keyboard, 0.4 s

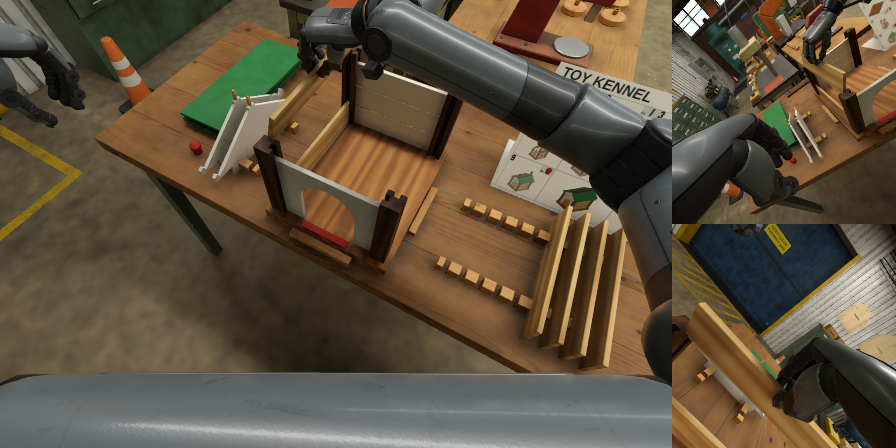R -35 382 559, -19 93 32, -88 -31 37, 3, tips 17 37 123, 24 57 124, 6 56 125, -13 54 120. L -381 305 360, 0 100 0, -42 0 -91, 22, tips 17 -27 124, 25 -66 125, 6 -66 124, -14 -66 121. Base. Head 0 60. Camera 686, 0 87 50, 100 0 0

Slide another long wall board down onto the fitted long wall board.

R> d2 f1 k1 e1 x3
